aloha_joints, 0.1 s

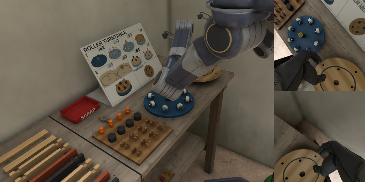R joints 64 38 -45 85 36 -114 75, 423 -373 890, -3 71 -71, 3 -71 -71, 42, tips 14 18 124, 24 75 125, 6 75 125, -10 40 66, -21 39 59. L joints -13 46 -51 77 39 -99 159, 412 -151 890, 3 -71 -71, 3 -71 71, 42, tips 15 -18 124, 24 -75 125, 6 -75 125, -9 -40 66, -21 -39 60. Torso joints 615. Base. Camera -106 714 1413, 61 -59 -53, -74 -67 -9
[-0.230, 0.801, -0.892, 1.347, 0.672, -1.728, 2.769, 0.44, 0.015, -0.018, 0.124, 0.024, -0.075, 0.125, 0.006, -0.075, 0.125, -0.009, -0.040, 0.066, -0.021, -0.039, 0.060, 1.125, 0.672, -0.783, 1.479, 0.636, -1.985, 1.314, 0.44, 0.014, 0.018, 0.124, 0.024, 0.075, 0.125, 0.006, 0.075, 0.125, -0.010, 0.040, 0.066, -0.021, 0.039, 0.059, 0.615, 0.000, 0.000, 0.000]

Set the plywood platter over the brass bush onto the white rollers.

[-0.229, 0.787, -0.896, 1.332, 0.661, -1.706, 2.759, 0.44, 0.015, -0.018, 0.124, 0.024, -0.075, 0.125, 0.006, -0.075, 0.125, -0.010, -0.040, 0.066, -0.021, -0.039, 0.060, 1.127, 0.655, -0.790, 1.468, 0.622, -1.962, 1.304, 0.44, 0.015, 0.018, 0.124, 0.023, 0.075, 0.125, 0.006, 0.075, 0.125, -0.010, 0.040, 0.066, -0.021, 0.039, 0.059, 0.614, 0.000, 0.000, 0.000]
